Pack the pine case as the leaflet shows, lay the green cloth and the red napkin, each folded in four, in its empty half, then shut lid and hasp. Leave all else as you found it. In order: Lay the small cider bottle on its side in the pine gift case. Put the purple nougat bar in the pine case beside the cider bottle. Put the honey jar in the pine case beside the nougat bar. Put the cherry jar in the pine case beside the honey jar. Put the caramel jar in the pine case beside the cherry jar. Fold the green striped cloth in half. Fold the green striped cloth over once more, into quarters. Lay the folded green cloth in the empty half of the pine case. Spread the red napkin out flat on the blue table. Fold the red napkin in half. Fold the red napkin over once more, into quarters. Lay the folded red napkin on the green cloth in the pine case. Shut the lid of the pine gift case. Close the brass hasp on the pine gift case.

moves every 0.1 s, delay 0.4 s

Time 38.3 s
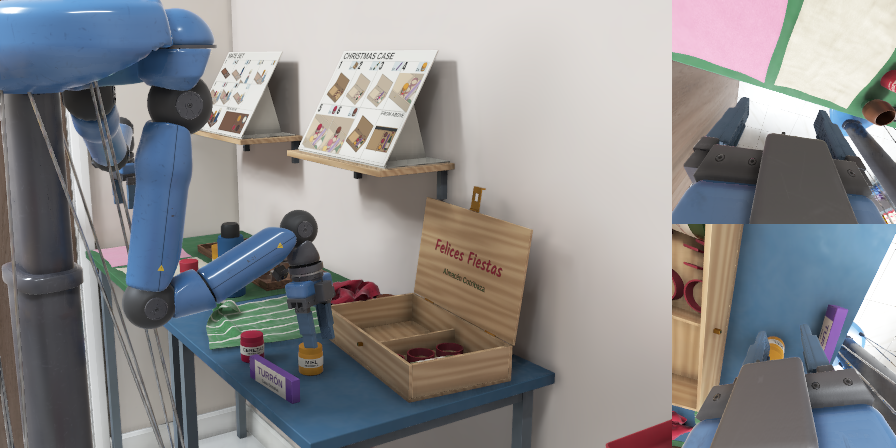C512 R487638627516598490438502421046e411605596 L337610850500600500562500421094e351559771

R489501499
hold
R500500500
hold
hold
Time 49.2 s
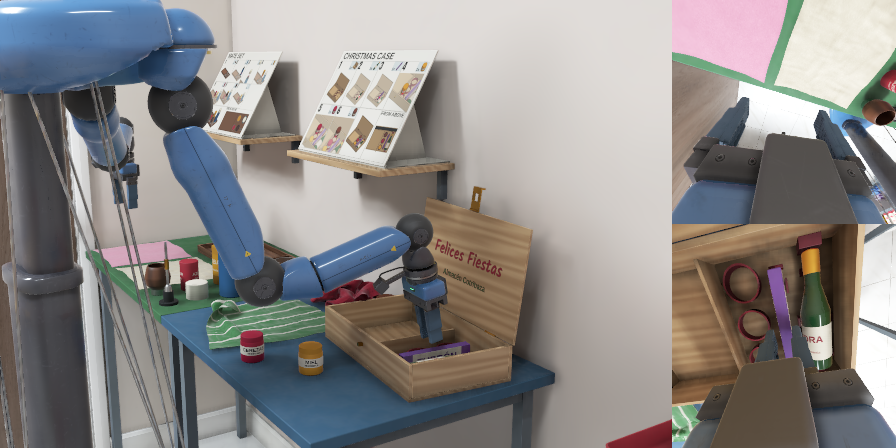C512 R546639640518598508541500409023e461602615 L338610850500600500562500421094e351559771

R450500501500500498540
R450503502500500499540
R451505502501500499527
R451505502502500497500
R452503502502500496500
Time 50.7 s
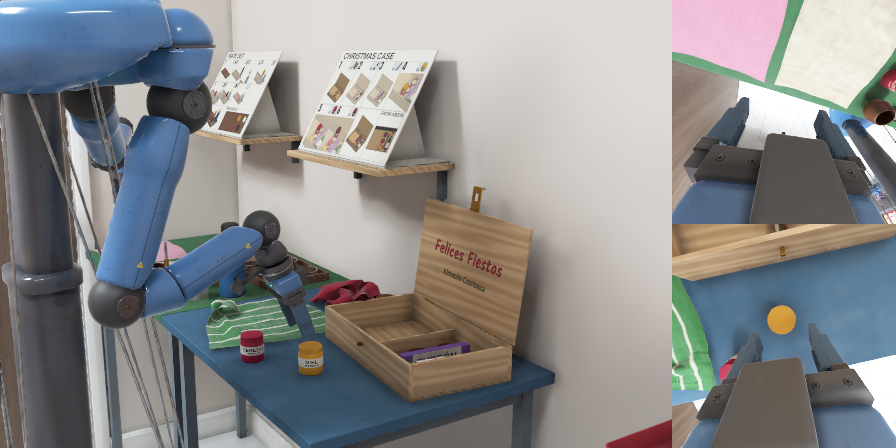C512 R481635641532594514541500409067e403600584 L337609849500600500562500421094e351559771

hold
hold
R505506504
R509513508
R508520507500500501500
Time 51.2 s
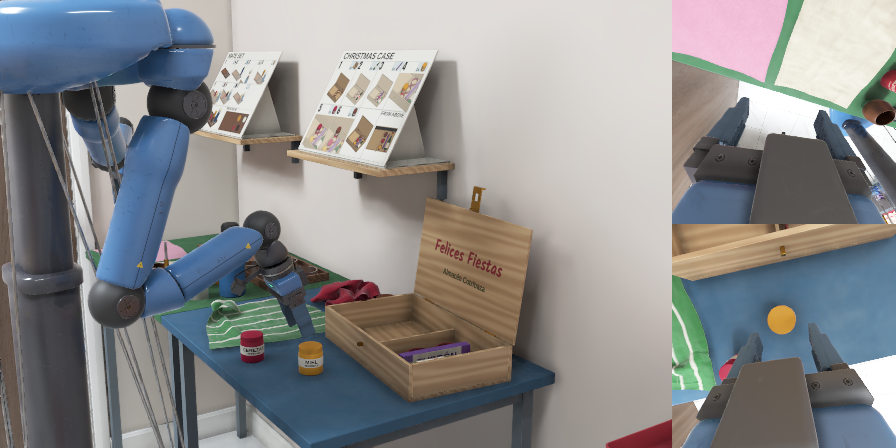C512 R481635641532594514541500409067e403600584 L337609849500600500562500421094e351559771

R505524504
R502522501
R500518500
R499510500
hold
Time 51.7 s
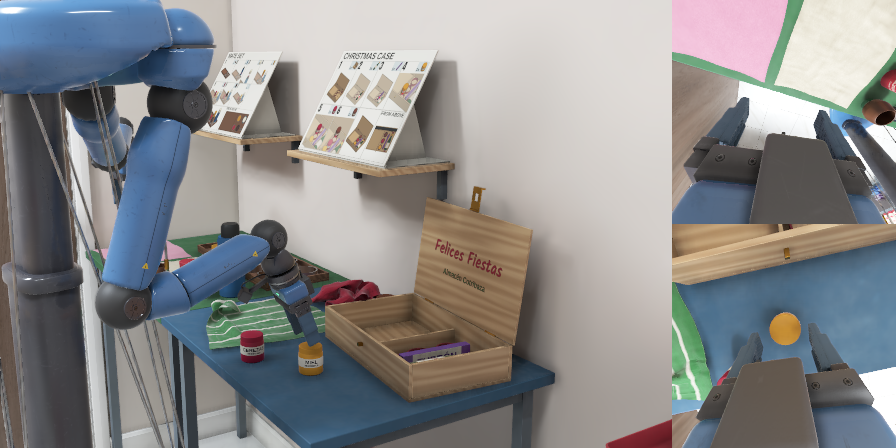C512 R484642644531594514541500409067e405602586 L337610850500600500562500421094e351559771

hold
R500500500501500500460
R500500500501500500460
R500499500500500500460
hold
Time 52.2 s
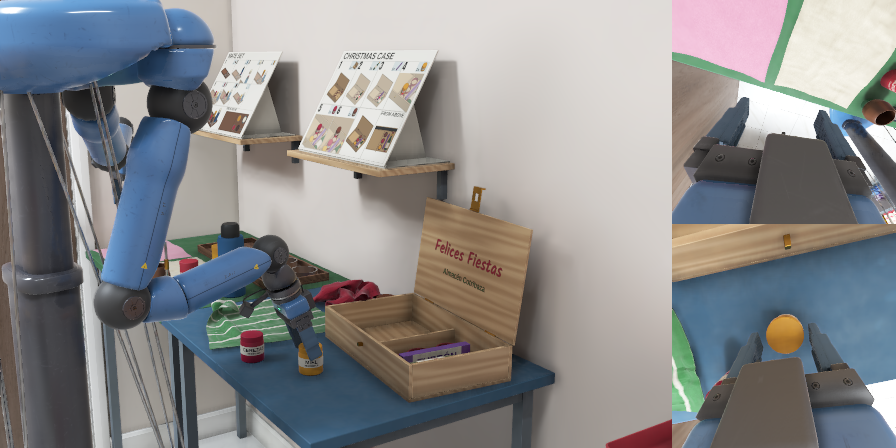C512 R484649644531594514541500409067e405601585 L337609849500600500562500421094e351559771

hold
hold
R500500500500500500460
R500500499500500500490
R500499499500500500490
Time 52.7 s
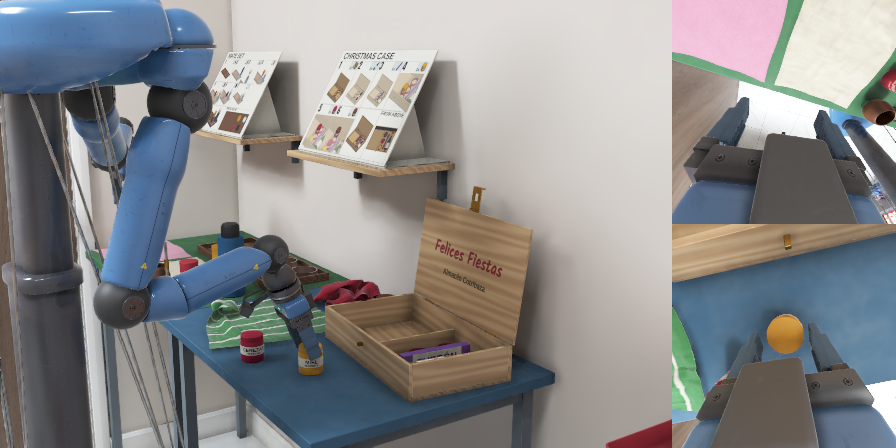C512 R484648644531594514541501409060e404601585 L337609849500600500562500421094e351559771

R500494500500500500490
R502486500
R508478500
R516473499
R526471499
R534470499
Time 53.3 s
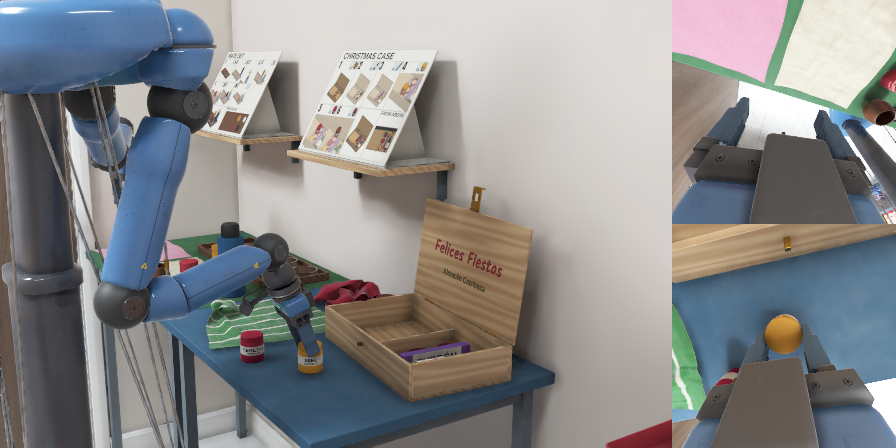C512 R484647644531594514541500409048e404601585 L337609849500600500562500421094e351559771

R538470500
R538472500
R540478501
R543486501
R543496503
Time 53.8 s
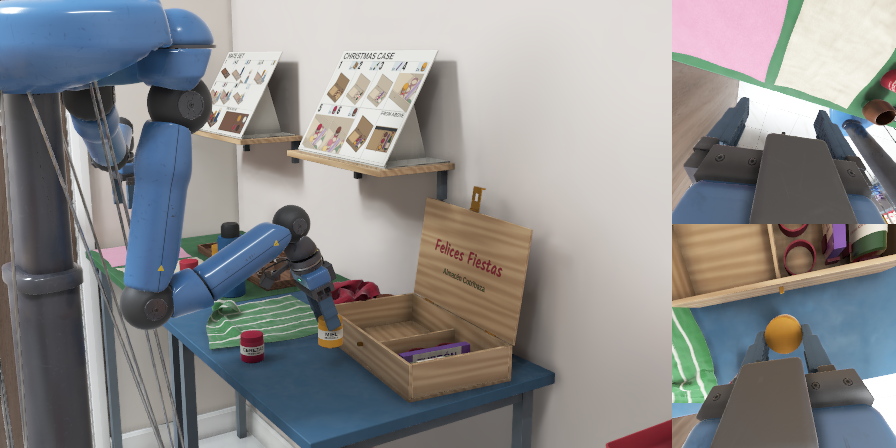C512 R497632644531594515541501409048e413605596 L337610850500600500562500421094e351559771

R540503504
R530505503
R518503501
R508501500
hold
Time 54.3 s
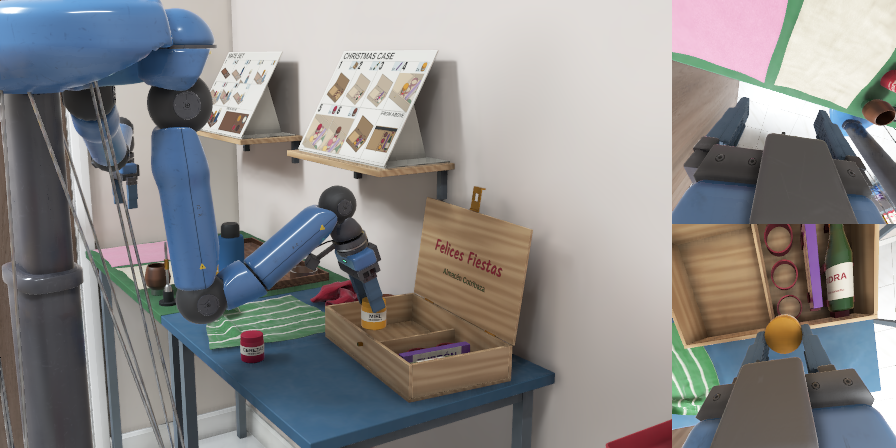C512 R520624645530594514541501409048e435608609 L337609849500600500562500421094e351559771

hold
hold
hold
hold
hold
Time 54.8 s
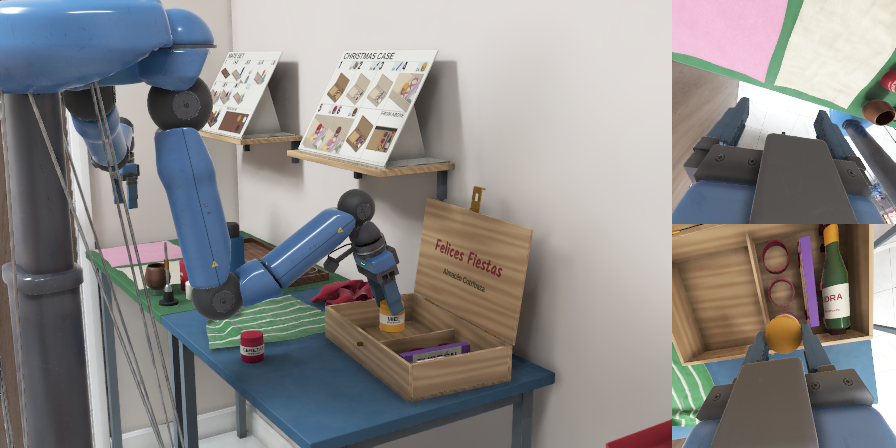C512 R527626646531594514541500409048e443607611 L337609849500600500562500421094e351559771

hold
R499507500
R498515500500501499500
R498523499
R499527499
R499524499
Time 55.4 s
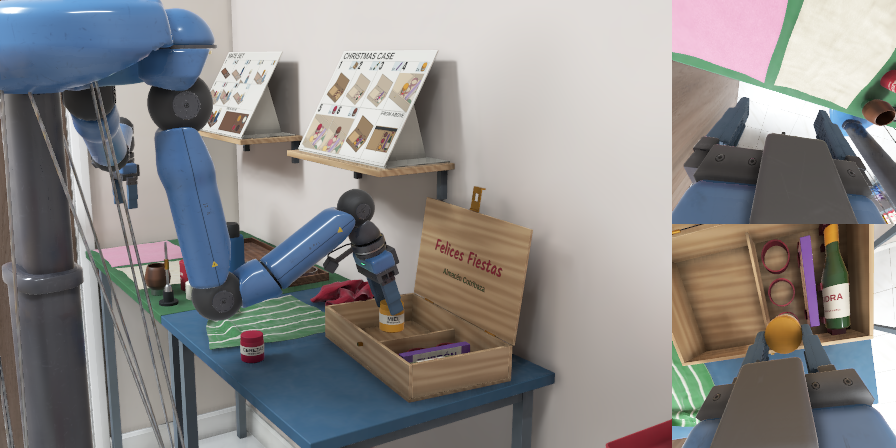C512 R527626646531594514541500409048e442607611 L338609850500600500562500421094e351559771

R499519499
R500514500
R500510500
R500508500
R499508500
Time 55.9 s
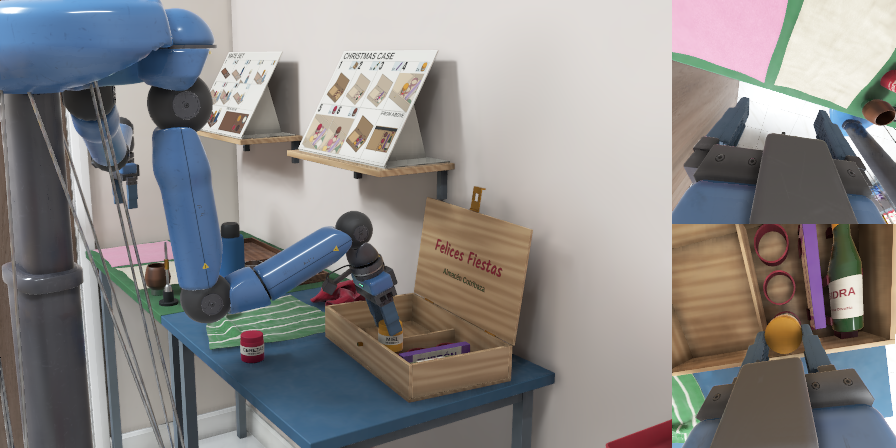C512 R526638646532594514540500409048e437607609 L337609849500600500562500421094e351559771

R499508500
R500506499
R500503500
hold
hold
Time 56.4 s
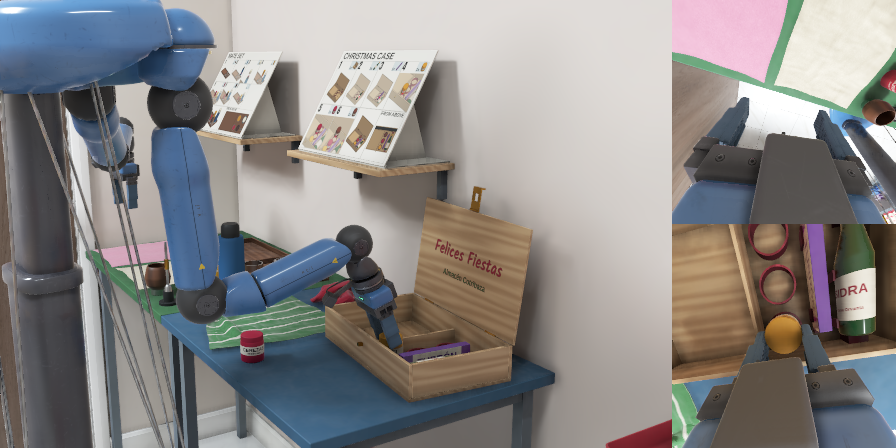C512 R526645646532594514540500409048e435608609 L337610850500600500562500421094e351559771

hold
R500500500500500500510
R500500500500500500508
hold
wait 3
R500496499
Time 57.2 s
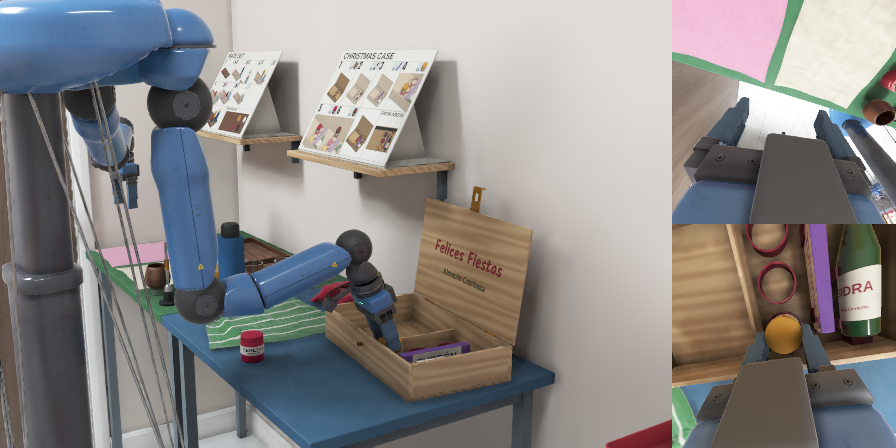C512 R526647646532594514540500409048e435608608 L337610849500600500562500421094e351559771

R500488499
R497479500500499500500
R491473502500497500500
R479475504500492500500
R463482506500487500500
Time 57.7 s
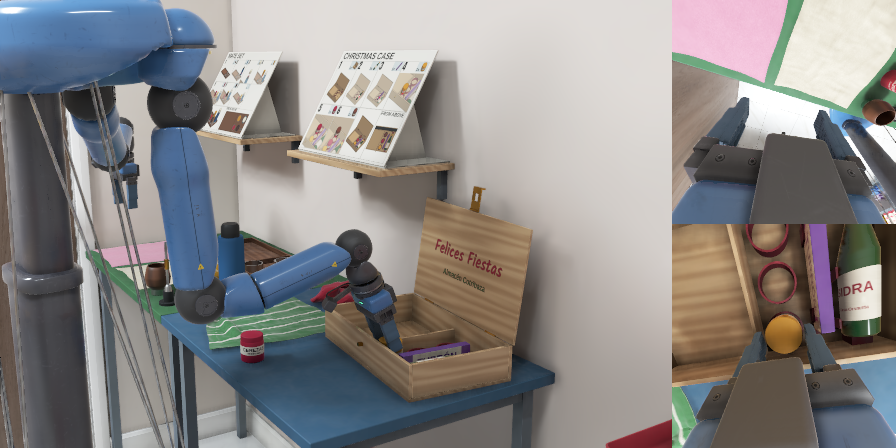C512 R526646646532594514540500409056e435608608 L337610850500600500562500421094e351559771

R452488508500484500510
R448493509500483500500
R447498508500484500500
R447502508500485501500
R447505508500486501500
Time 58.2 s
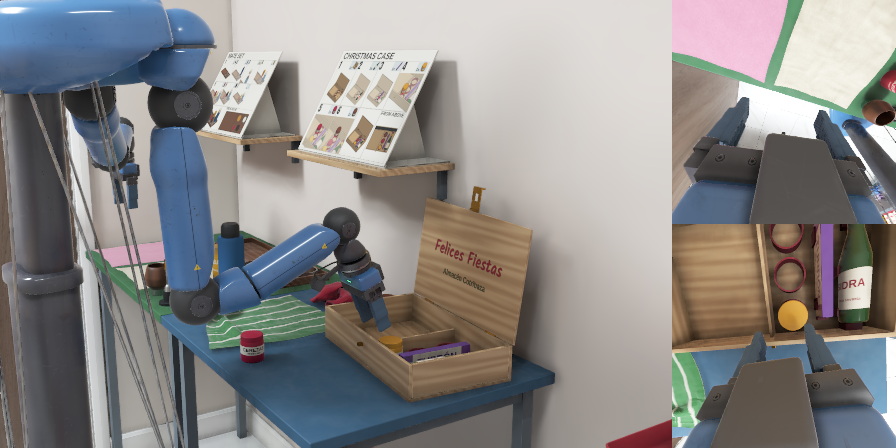C512 R517634647530594517551500414056e431608607 L338610850500600500562500421094e351559771

R448506508500486501500
R448505508500486501500
R447504509501485501500
R447503509501484501500
R449503508500484501500
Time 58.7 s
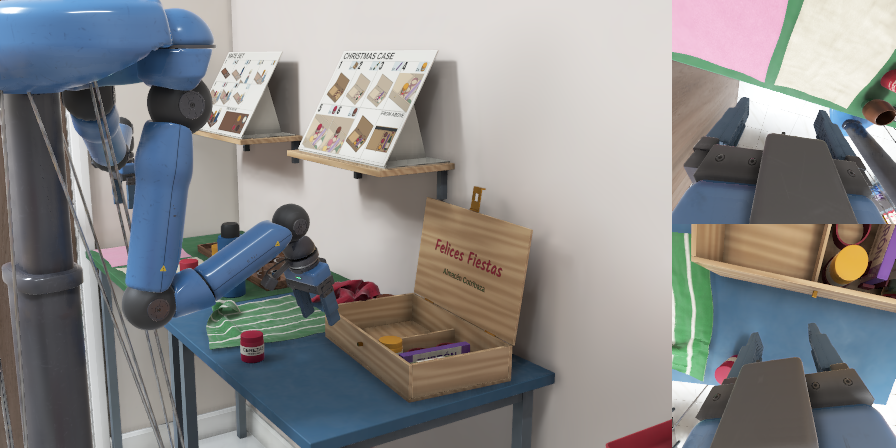C512 R488633652524594525574499432066e412605594 L337610850500600500562500421094e351559771

R457502506500486500500
R470501505500490500500
R483500503500495501500
R493500502
hold
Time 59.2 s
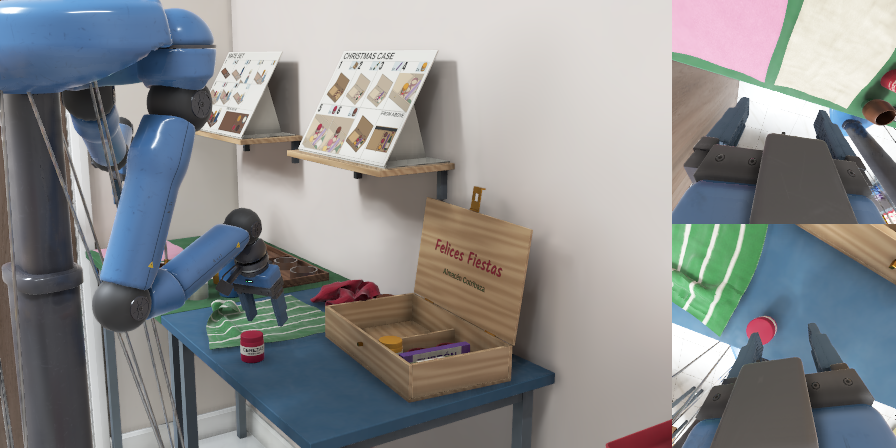C512 R459635656515594530590500456066e408598572 L337610849500600500562500421094e351559771

hold
hold
hold
hold
hold
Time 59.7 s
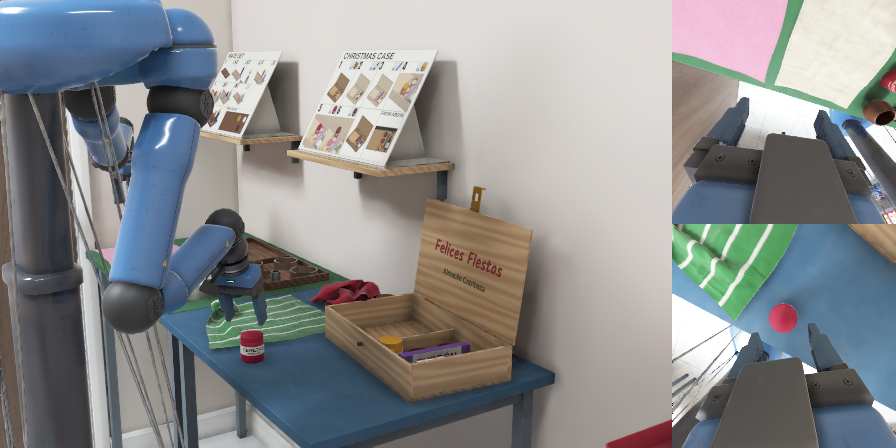C512 R450635657512594531593500464066e414597566 L337609850500600500562500421094e351559771

R501503503501499500500
R502508507
R503513510
R503517510
R502519507
R501519502
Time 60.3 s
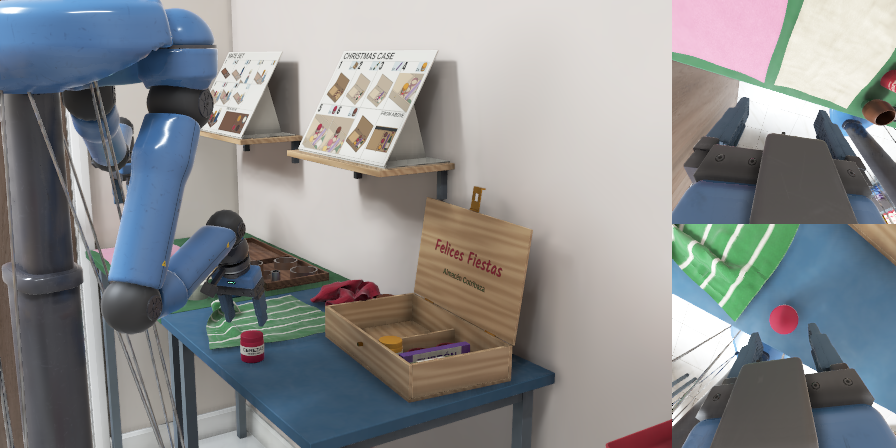C512 R451636658512594532594500465066e414597566 L337609849500600500562500421094e351559771

R500516500
R499512499
R500506499
R500502500
hold
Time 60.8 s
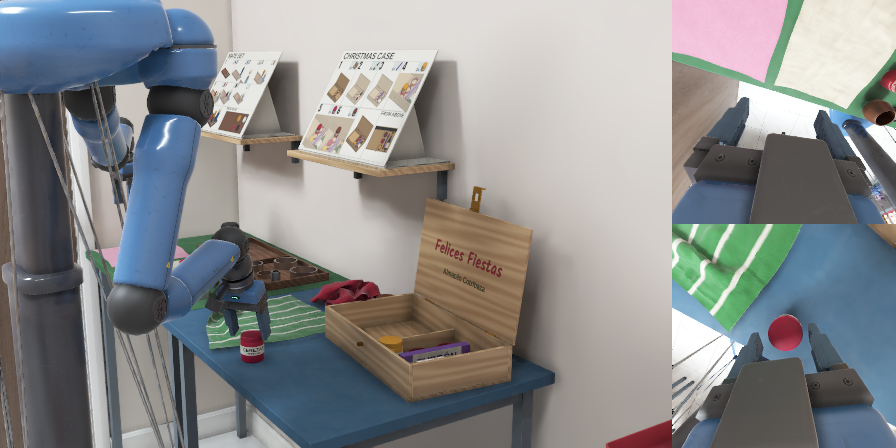C512 R452646662512594532594500465066e415598569 L338610850500600500562500421094e351559771

R500500500500500499460
R500499500500500499460
R500499500500500500460
hold
hold
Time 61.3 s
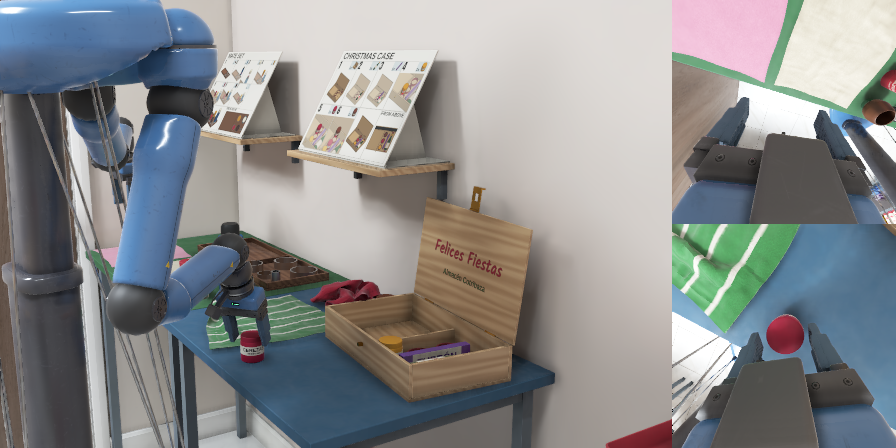C512 R451649661512594532594500465066e415598568 L337610850500600500562500421094e351559771

R500500500500500500460
R500500500500500500490
R500500500500500500490
R500499500500500500490
R500492500
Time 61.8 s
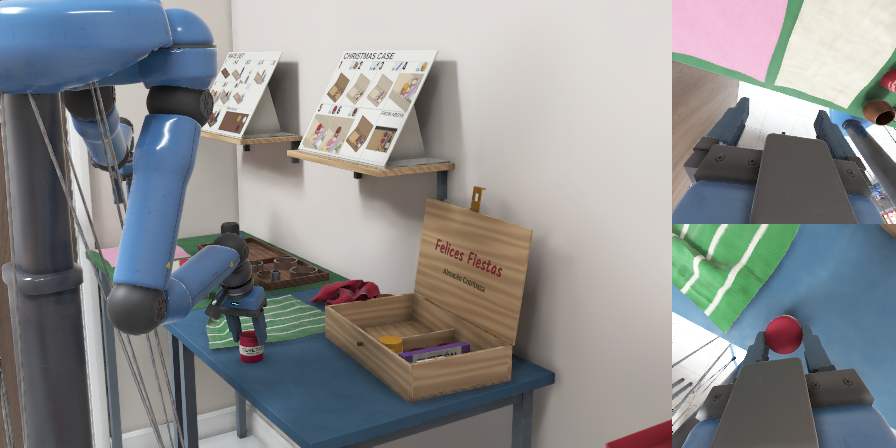C512 R452649662512594532594500465048e415598568 L337609849500600500562500421094e351559771

R503484499
R516479498500504500500
R530478496500508500500
R541480495500511500500
R548482494500512500500
R551482494500513499500
R551482493500513499500
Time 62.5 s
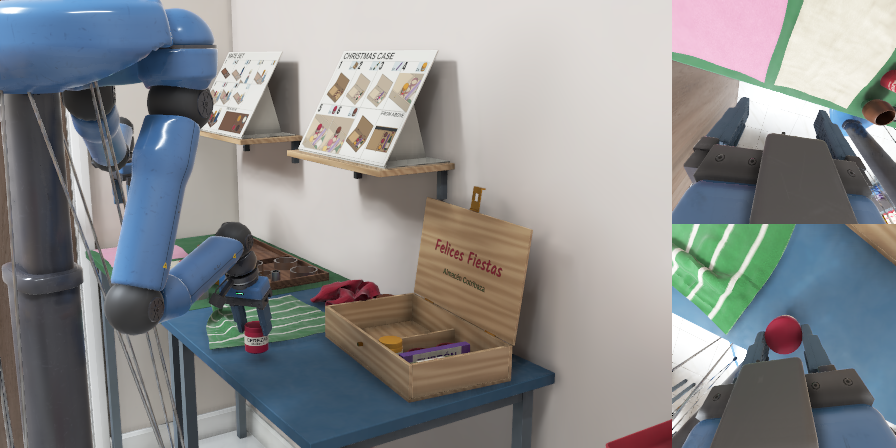C512 R456642661513594532592500461048e413599571 L337609849500600500562500421094e351559771

R551482493500513500500
R551481494500512500500
R550481494499512499500
R550482494499512499500
R551485495500513500500
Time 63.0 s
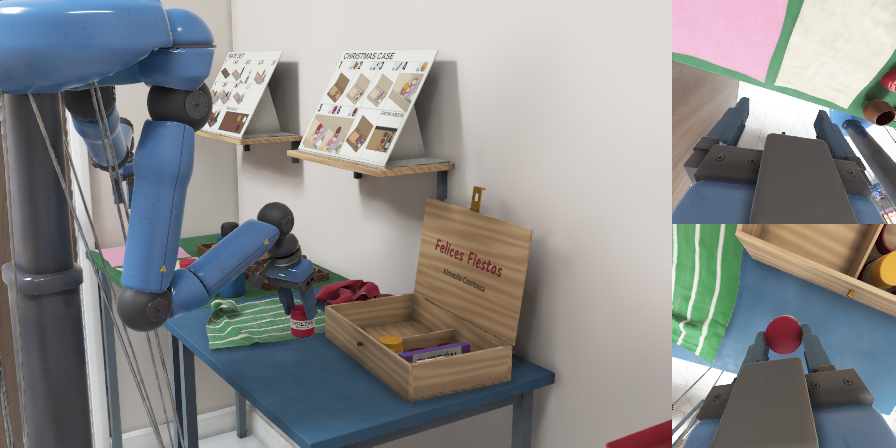C512 R483632658520594528581501441048e413605591 L337610850500600500562500421094e351559771

R552490496500513500500
R553496496500513499500
R553500497500513499500
R551504498500513500500
R547507498500513500500
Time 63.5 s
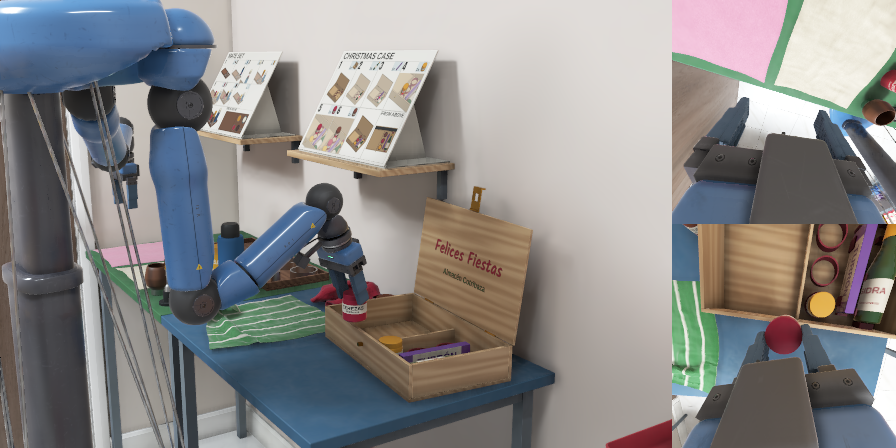C512 R511623655526594523565501424048e432608608 L337610850500600500562500421094e351559771

R536506498500510499500
R523504500500506499500
R510502500
hold
hold
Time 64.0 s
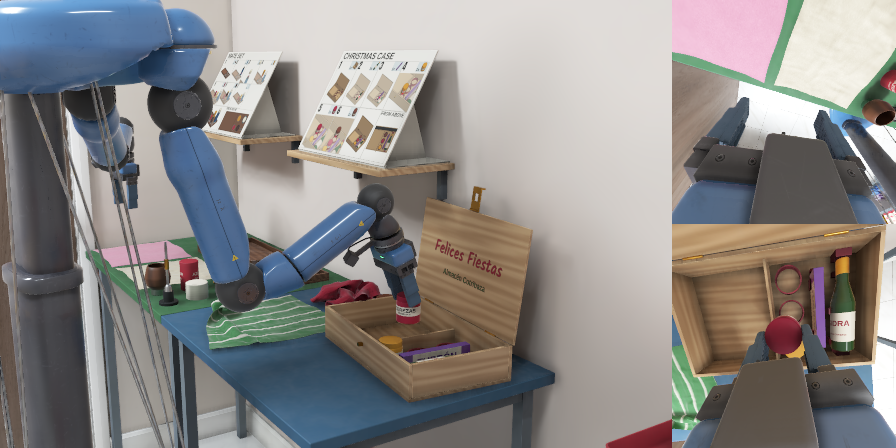C512 R538625654530594515545500411048e453604616 L338609850500600500562500421094e351559771

R499499500
hold
hold
hold
R500507499
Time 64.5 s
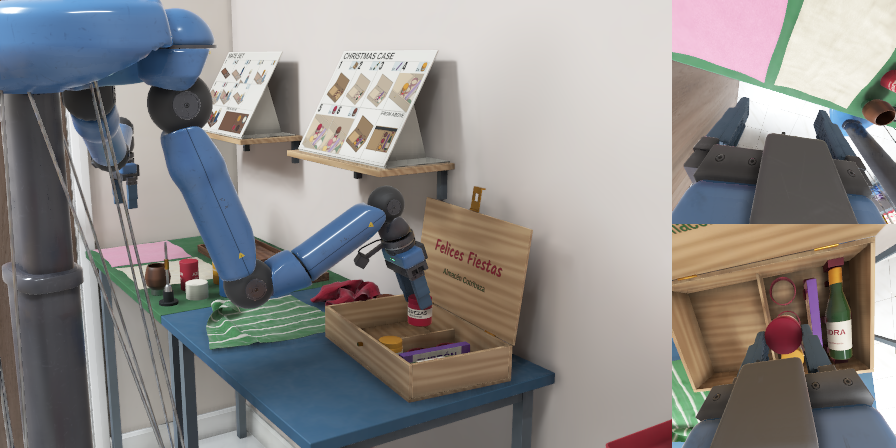C512 R542626654531594514542500409048e457603617 L337609849500600500562500421094e351559771

R500515499500501500500
R501522499
R501525499
R500525499
R500521499
R500515499
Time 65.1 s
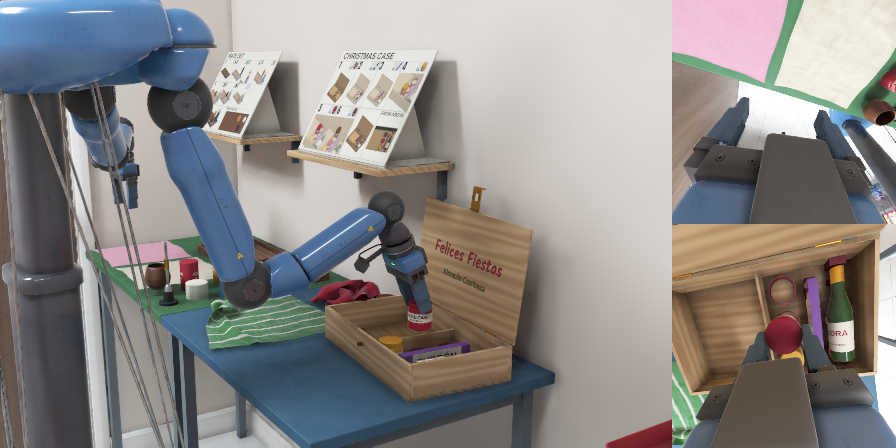C512 R543629654531594514541500409048e456603617 L337610850500600500562500421094e351559771

R499510500
R499509500
R500508500
R500508500
R500506500
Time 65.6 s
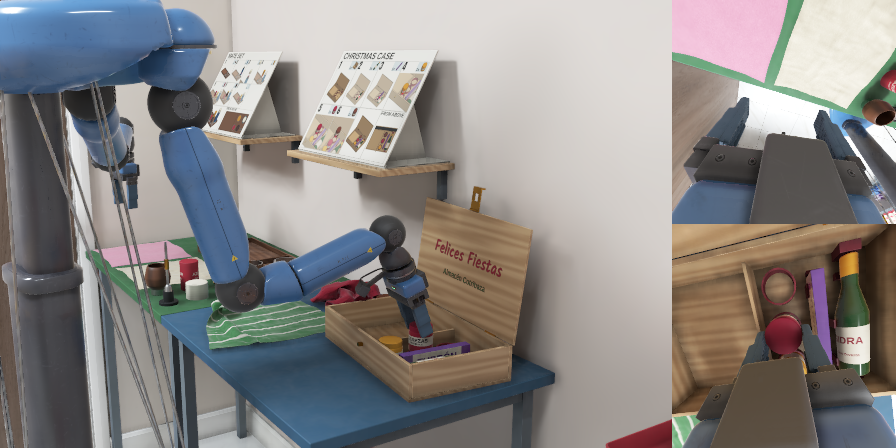C512 R543642653531594514541500409048e453604616 L338609850500600500562500421094e351559771

R499503499
hold
hold
R500499500
R500500500500500500510
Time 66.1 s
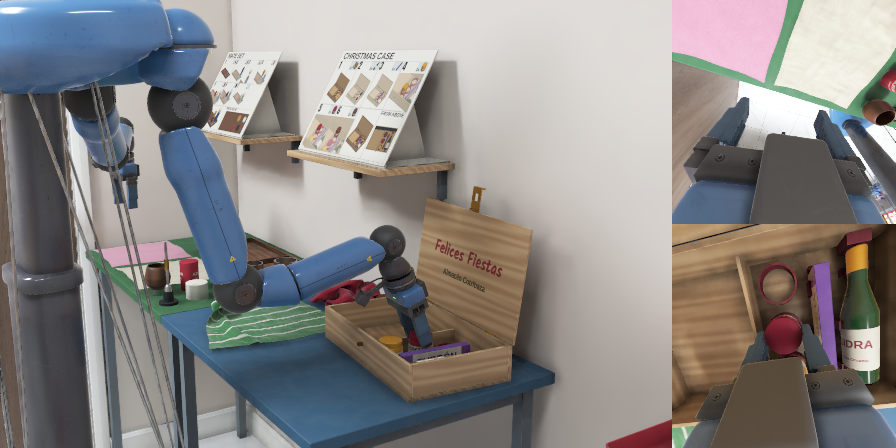C512 R543647654531594514541500409048e452605615 L338610850500600500562500421094e351559771

R500500500500500500508
hold
hold
R500498500
R500491500
R500483501
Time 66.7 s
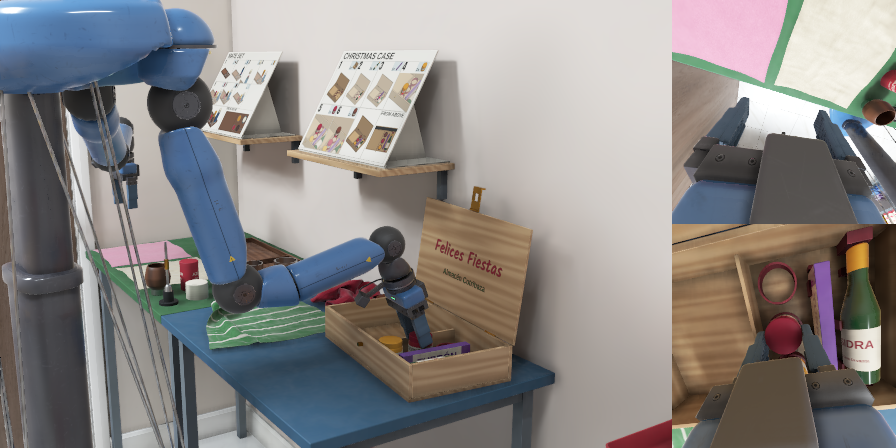C512 R543647653531594514541500409051e452605615 L337609850500600500562500421094e351559771

R498477506500502499500
R496473514501504498500
R493477529502508496500
R490484542502511495511
R488489549502511495500
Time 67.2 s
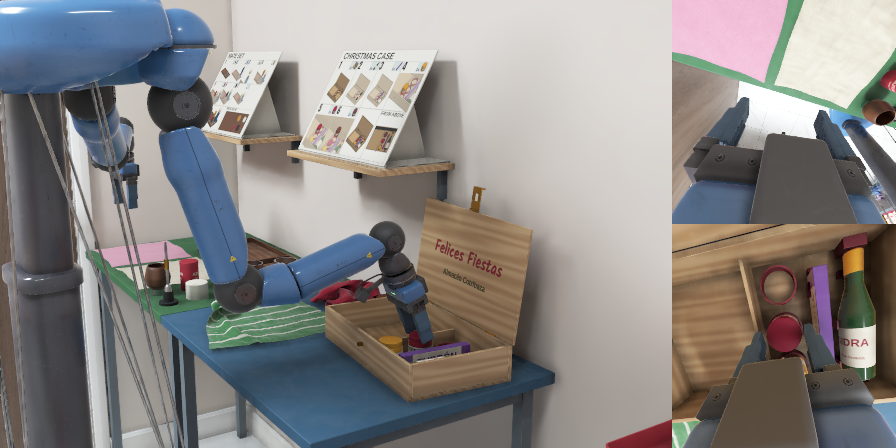C512 R543643654531594514541500409056e452605616 L337609849500600500562500421094e351559771

R488491550502510495500
R488493550503509496500
R488493551503508496500
R488495550503507496500
R488497550503507497500
